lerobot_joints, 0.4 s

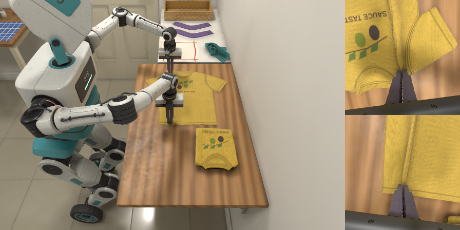R joints 102 0 -112 71 -71 74 -27, 488 39 15, 0 0 -100, 100 6 0, 3. L joints 100 69 -107 93 93 -82 -62, 461 420 15, 1 0 -100, -100 -7 -1, 3. Torso joints 268. Base. Camera 563 -787 956, -5 68 -74, 100 7 0
{"right_j1.pos": 102.0, "right_j2.pos": -0.4, "right_j3.pos": -111.6, "right_j4.pos": 71.2, "right_j5.pos": -71.2, "right_j6.pos": 73.8, "right_j7.pos": -27.0, "right_grip.pos": 3, "left_j1.pos": 100.1, "left_j2.pos": 68.7, "left_j3.pos": -106.5, "left_j4.pos": 93.4, "left_j5.pos": 93.2, "left_j6.pos": -82.4, "left_j7.pos": -62.2, "left_grip.pos": 3, "t1.pos": 268.4, "forward.pos": 0.0, "left.pos": 0.0, "turn_left.pos": 0.0}

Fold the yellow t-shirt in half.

{"right_j1.pos": 101.8, "right_j2.pos": -0.4, "right_j3.pos": -111.8, "right_j4.pos": 71.2, "right_j5.pos": -71.3, "right_j6.pos": 73.6, "right_j7.pos": -27.1, "right_grip.pos": 0, "left_j1.pos": 100.1, "left_j2.pos": 68.8, "left_j3.pos": -107.0, "left_j4.pos": 93.4, "left_j5.pos": 93.1, "left_j6.pos": -82.0, "left_j7.pos": -62.2, "left_grip.pos": 0, "t1.pos": 303.4, "forward.pos": 0.0, "left.pos": 0.0, "turn_left.pos": 0.0}
